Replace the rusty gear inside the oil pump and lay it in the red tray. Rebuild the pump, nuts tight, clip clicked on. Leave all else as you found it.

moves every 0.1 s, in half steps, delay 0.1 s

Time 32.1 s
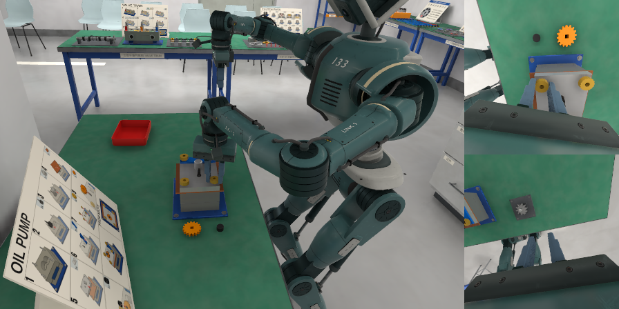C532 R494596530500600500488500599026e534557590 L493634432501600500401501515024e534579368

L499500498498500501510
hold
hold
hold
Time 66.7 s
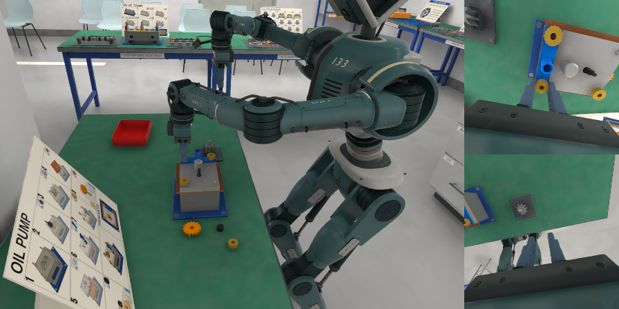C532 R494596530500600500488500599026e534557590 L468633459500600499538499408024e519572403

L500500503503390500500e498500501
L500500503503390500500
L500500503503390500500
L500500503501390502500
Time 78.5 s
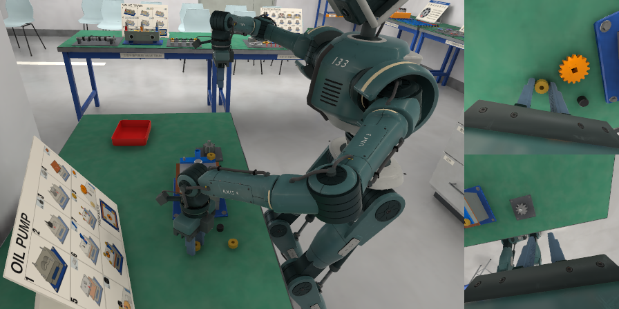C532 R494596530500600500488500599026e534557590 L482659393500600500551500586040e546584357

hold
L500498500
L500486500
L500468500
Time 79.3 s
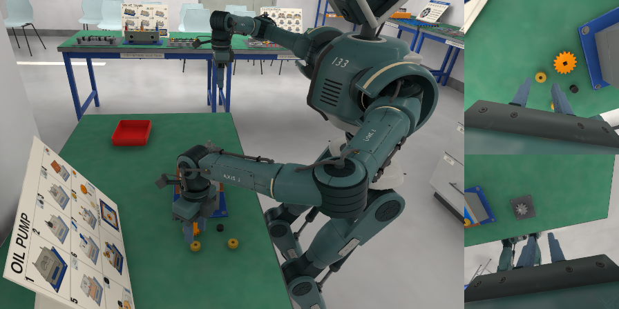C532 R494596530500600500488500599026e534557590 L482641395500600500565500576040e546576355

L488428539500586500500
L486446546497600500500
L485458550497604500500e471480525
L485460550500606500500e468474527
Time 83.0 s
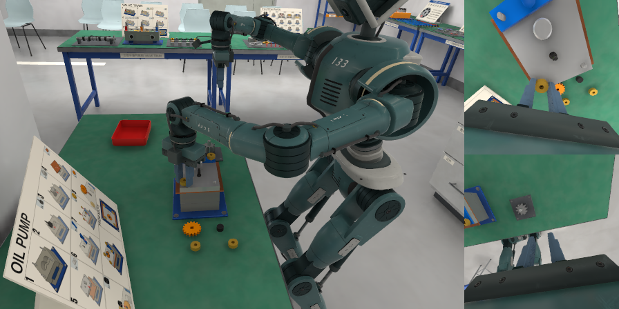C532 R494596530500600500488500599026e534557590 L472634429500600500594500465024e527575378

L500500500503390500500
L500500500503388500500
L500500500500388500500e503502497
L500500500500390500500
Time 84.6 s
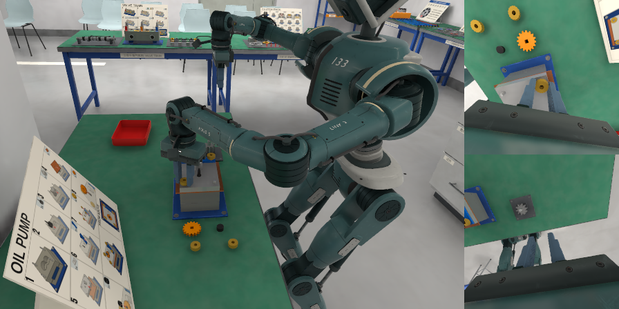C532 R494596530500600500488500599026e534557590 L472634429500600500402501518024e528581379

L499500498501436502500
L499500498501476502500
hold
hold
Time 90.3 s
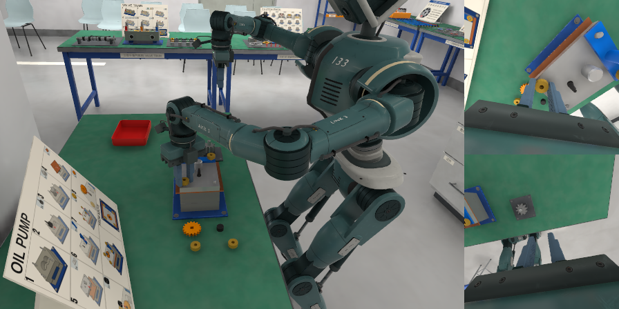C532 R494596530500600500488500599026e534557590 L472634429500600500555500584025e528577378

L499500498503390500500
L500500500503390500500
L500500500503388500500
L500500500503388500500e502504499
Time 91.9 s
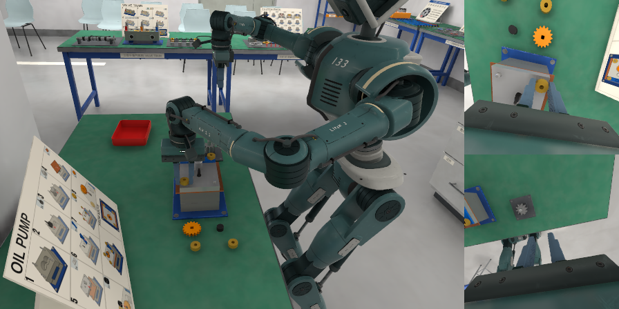C532 R494596530500600500488500599026e534557590 L472634429501600500401501488031e528582379

hold
hold
L501500502500526503500
L501500502498570501500e500486494
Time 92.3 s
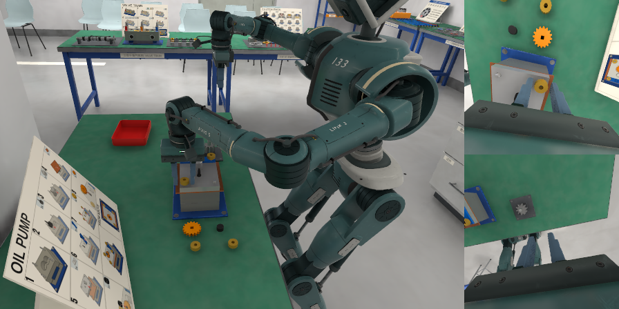C532 R494596530500600500488500599026e534557590 L472634429500600500400500495035e528582379

L500500500500600500500
L499500498500608500500
L500500500500610500500
L500498500497610500500
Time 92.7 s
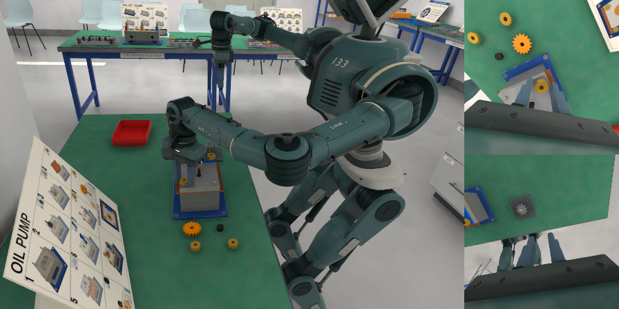C532 R494596530500600500488500599026e534557590 L472634429500600500426500567035e528580378

L500500500497612500500e499484498
L500500500500612500500
L500500500500612500500
L502500499498610501500
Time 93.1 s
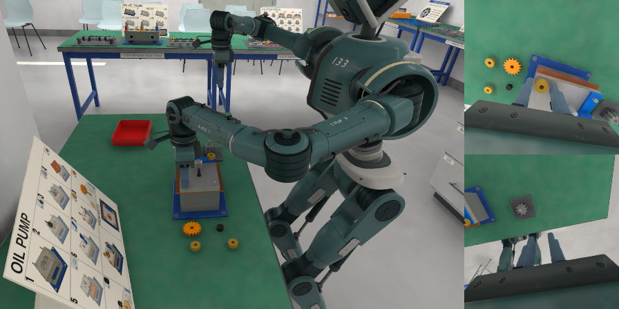C532 R494596530500600500488500599026e534557590 L472634429500600500500500600035e528577378

L500500500498610501500
L500500500499612498500e498492501
L500500500499612498500
L500500500498610501500
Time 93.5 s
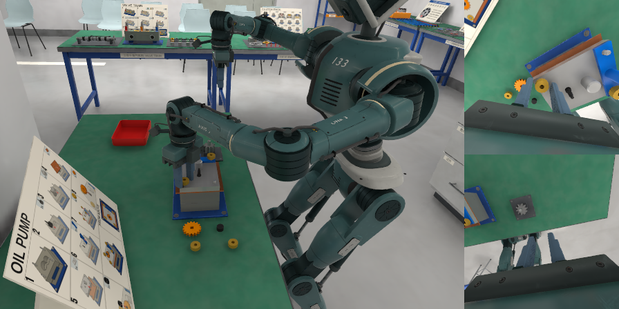C532 R494596530500600500488500599026e534557590 L472634429500600500581500559035e528576378

L500500500498610501500e499490498
L500500500498610501500
L500500500500610500500
L500502500500612500500
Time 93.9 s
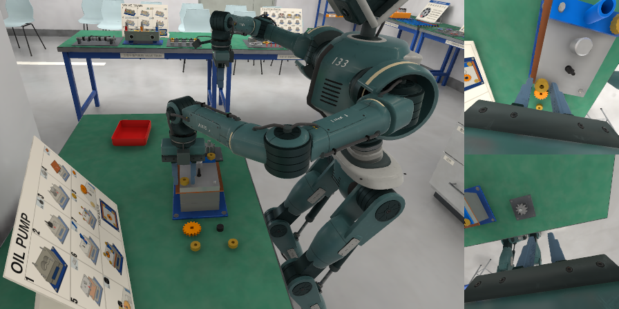C532 R494596530500600500488500599026e534557590 L472634429500600500600500491035e528575377

L500500500498612501500e497494503
L500500500498610501500
L500500500498612501500
L500502500499610498500e498494501
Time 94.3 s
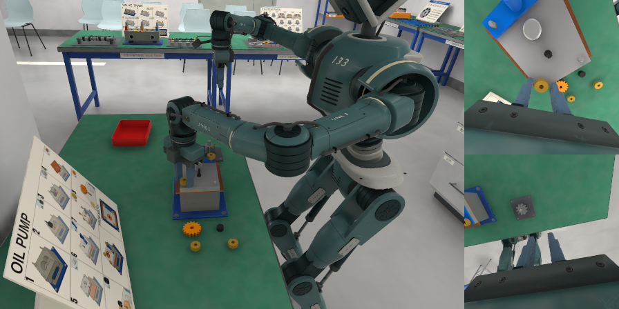C532 R494596530500600500488500599026e534557590 L472634429500600500551500414035e528574377

L500500500499610498500
L500498500498612501500
L500498500500586503500
L500498500500542500500
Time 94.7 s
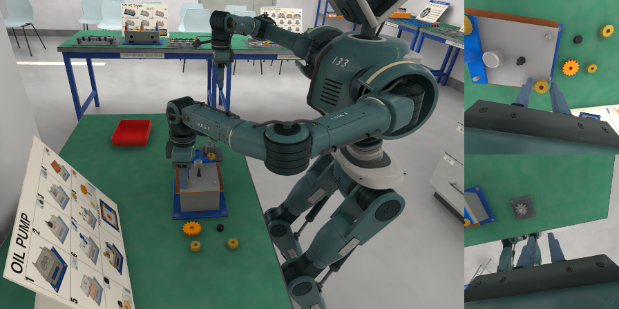C532 R494596530500600500488500599026e534557590 L472634429500600500488500401035e527573377

L500500500
hold
hold
L500500500500500500465
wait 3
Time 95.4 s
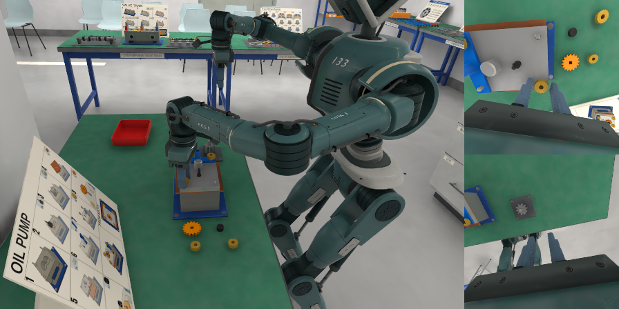C532 R494596530500600500488500599026e534557590 L472634429500600500483500401035e527573378

hold
hold
hold
hold
L499500498500474500500e500496500
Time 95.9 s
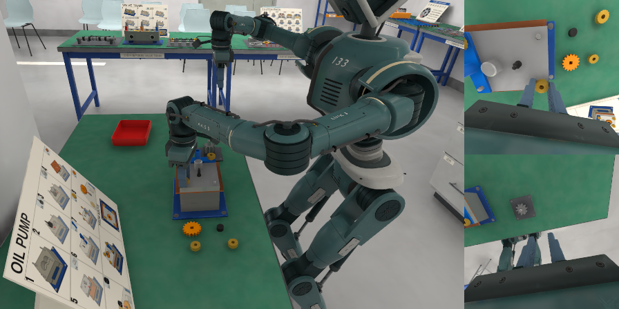C532 R494596530500600500488500599026e534557590 L472634429500600500483500401024e527573378

L499500498500430500500
L499500498500400500500
L499500498501390502500e502498496
L499500498501388502500
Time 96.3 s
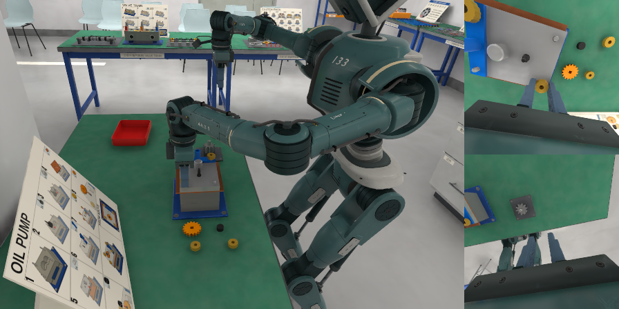C532 R494596530500600500488500599026e534557590 L472634429500600500536500407024e527573378

L499500498503386500500
L499500498503388500500
L499500498503388500500
L499500498502388499500e502502499
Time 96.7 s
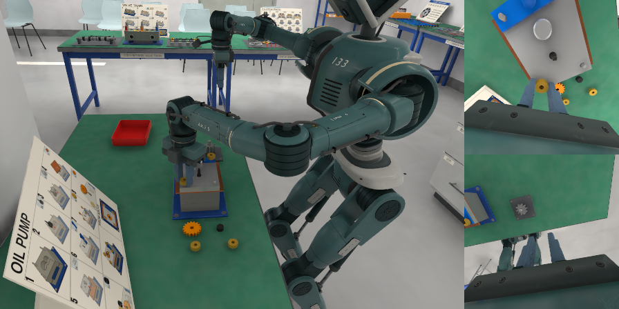C532 R494596530500600500488500599026e534557590 L472634429500600500593500464024e527575378

L500500497500388500500
L500500497500390500500
L500500497500388500500
L500500497500388500500e500500500
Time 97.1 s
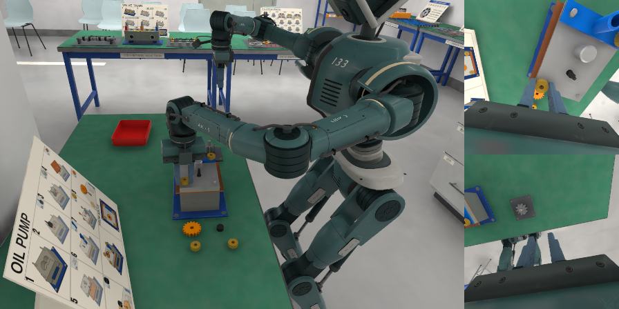C532 R494596530500600500488500599026e534557590 L472634429500600500589500545024e528576378

L500500497502390499500
L500500497502388499500
L502500499500390500500
L502500499500390500500
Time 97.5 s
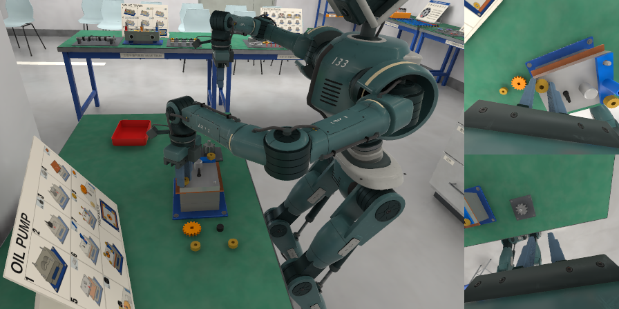C532 R494596530500600500488500599026e534557590 L472634429500600500527500596024e528577378

L502500499503388500500e500506500
L502500499503388500500
L502500499503390500500
L500500500502388499500e501508502
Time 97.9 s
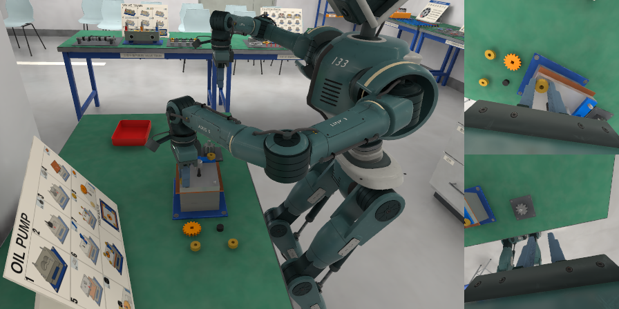C532 R494596530500600500488500599026e534557590 L472634429500600500447500585024e528579378

L500500500503388500500
L500500500503390500500
L500500500503388500500e502506499
L500500500501414502500
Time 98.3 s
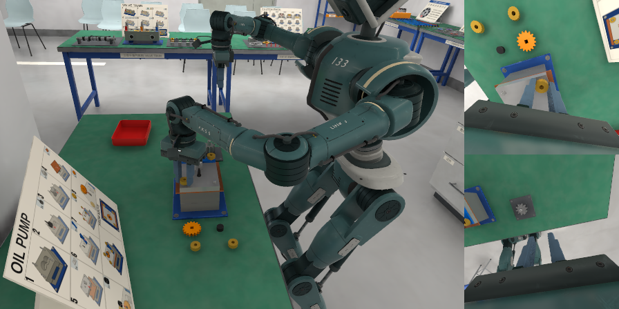C532 R494596530500600500488500599026e534557590 L472634429500600500402500517024e528581378

L500500500500460500500
L500500500500490500500
hold
hold
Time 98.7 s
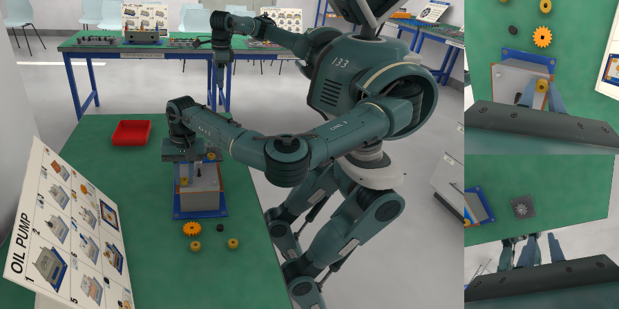C532 R494596530500600500488500599026e534557590 L472634429500600500401500489024e528581379

L500500500500500500510
hold
hold
hold
L500500500500524500500
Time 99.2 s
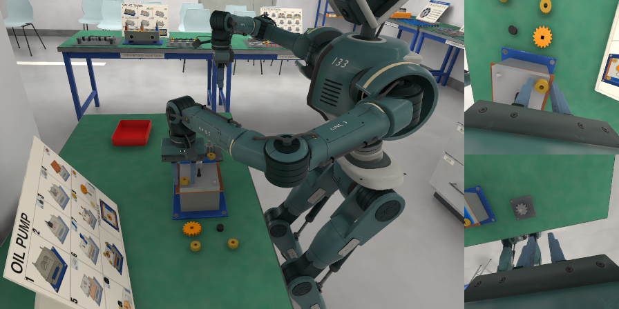C532 R494596530500600500488500599026e534557590 L472634429500600500401500489034e528581379

L500500500500568500500
L500500500498600501500
L500500500498610501500e499490498
L500500500500610500500
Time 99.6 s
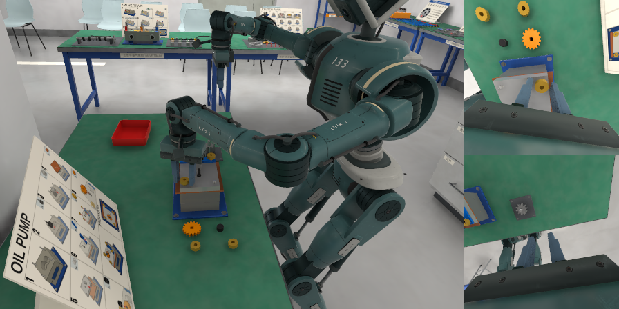C532 R494596530500600500488500599026e534557590 L472634429500600500409500542034e528580378

L499500498500612500500
L499500498498612501500e497490500
L500500500498610501500
L501500502499610498500
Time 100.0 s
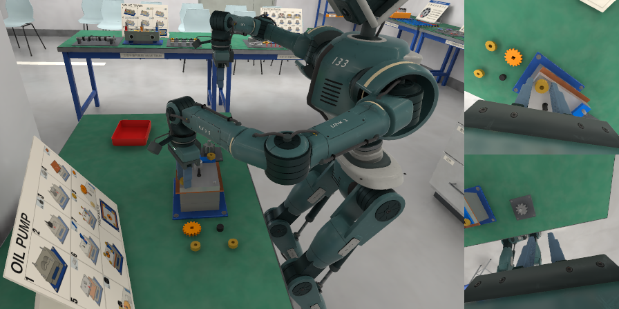C532 R494596530500600500488500599026e534557590 L472634429500600500470500595034e528578378

L500500500499610498500e499486498
L500500500498612501500
L500498500498612501500
L500500500500612500500
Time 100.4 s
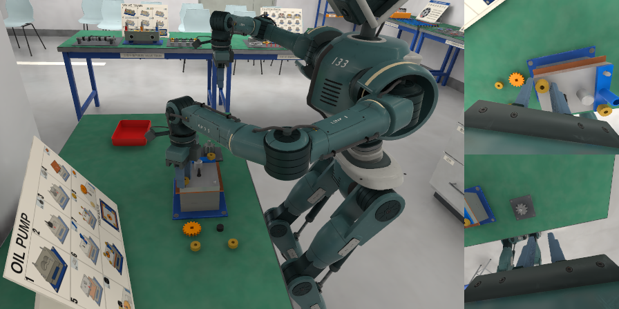C532 R494596530500600500488500599026e534557590 L472634429500600500559500581034e528576378

L500500500500610500500
L500500500498610501500e500488497
L500500500498612501500
L500500500497610500500
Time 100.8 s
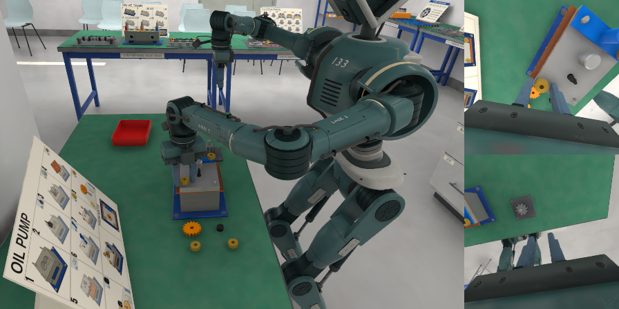C532 R494596530500600500488500599026e534557590 L472634429500600500598500521034e528574377

L500500500499610498500
L500500500500610500500
L500500500498612501500e502490496
L500500500498612501500
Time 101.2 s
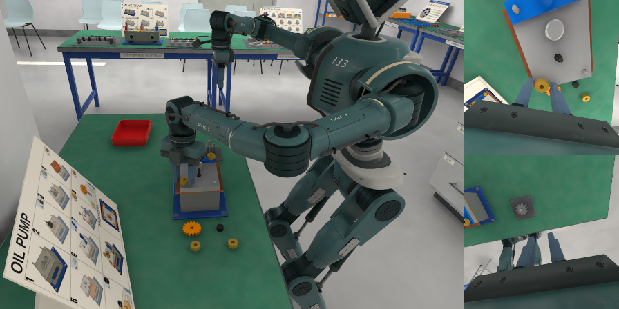C532 R494596530500600500488500599026e534557590 L472634429500600500575500434034e527574378

L500498500500610500500
L500500500500610500500
L500502500498610501500
L500500500498586501500e498494501
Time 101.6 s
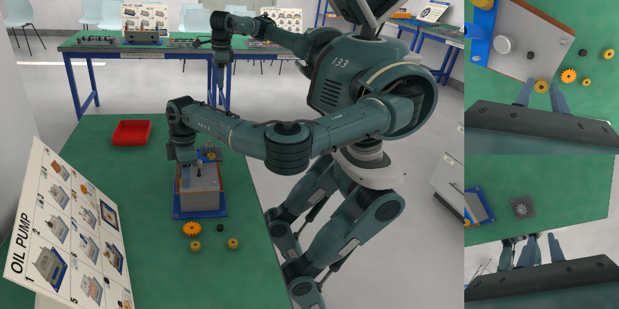C532 R494596530500600500488500599026e534557590 L472634429500600500512500401034e527573377

L500500500500544500500
hold
hold
hold
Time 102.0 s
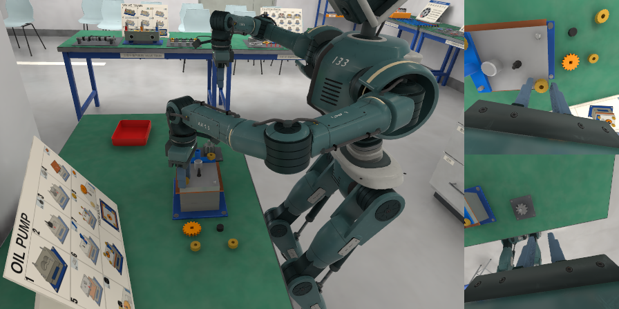C532 R494596530500600500488500599026e534557590 L472634429500600500483500401034e527573378

L500500500500498500466
hold
L500500500500500500500
hold
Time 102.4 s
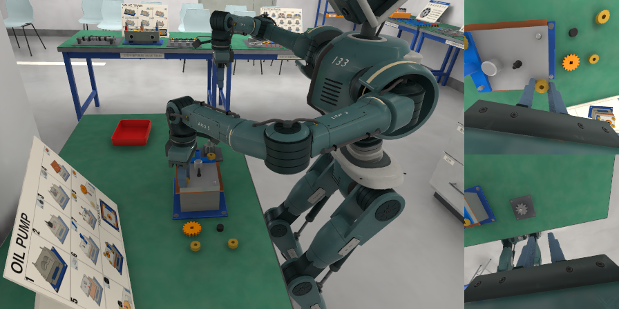C532 R494596530500600500488500599026e534557590 L472634429500600500483500401025e527573378

hold
hold
L500500500500476500500
L500500500500432500500
L500498500500400500500e500500500
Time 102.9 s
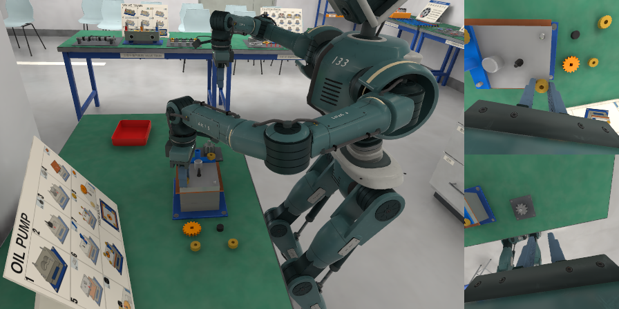C532 R494596530500600500488500599026e534557590 L472634429500600500517500401025e527573378

L499498498502390499500
L500498500502388499500
L499498498500388500500
L500498500500388500500e502498499
